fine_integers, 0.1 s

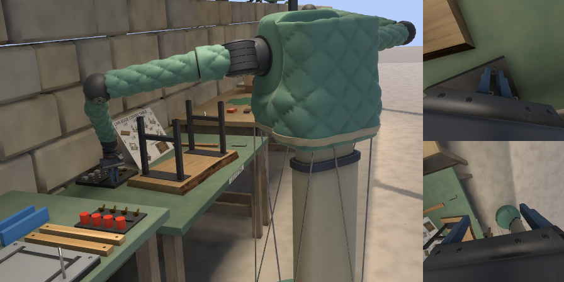R 600 -539 1292, 1 0 -100, -78 -63 0, 110. L 714 608 750, 0 0 -100, -5 100 0, 14. Base. Camera -1318 1096 1491, 86 -44 -27, -47 -88 -6
60015,-53939,129176,28316,-13600,109,11000,71387,60768,74990,-732,31400,2,1450,0,0,0

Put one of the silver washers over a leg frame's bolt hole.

60054,-53908,129174,28307,-13595,117,11000,71494,60606,76077,-871,31400,3,1287,-2,10,-1
